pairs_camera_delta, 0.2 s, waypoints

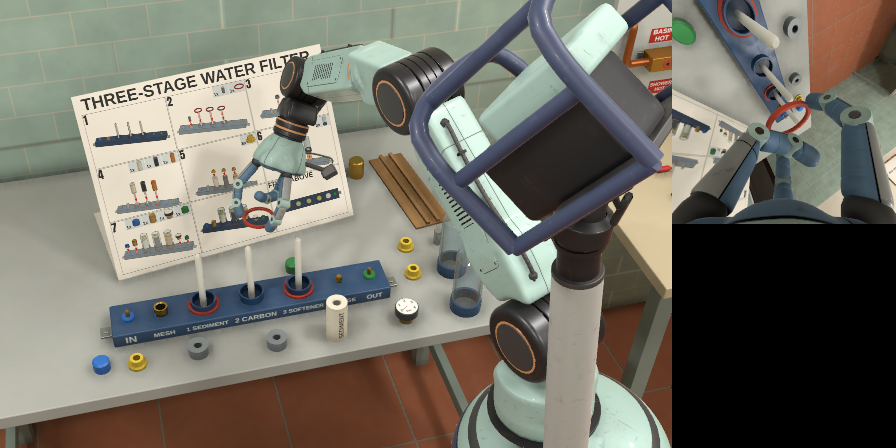R -133 -14 1653, -33 93 18, -47 0 -88, 52, tips 0 28 102, 33 17 148, -33 16 149. Base. Camera 1266, 1 -76 -65

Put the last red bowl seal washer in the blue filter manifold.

position x=-13 y=+27 z=+5 rotation rx=+0.0 ry=-4.5 rz=-3.9 grip=-15 thumb thumb_x=+0 thumb_y=+0 thumb_z=-1 index index_x=-8 index_y=-1 index_z=-1 middle middle_x=+8 middle_y=-2 middle_z=-1 | base forward=+0 left=+0 turn_left=+0.0
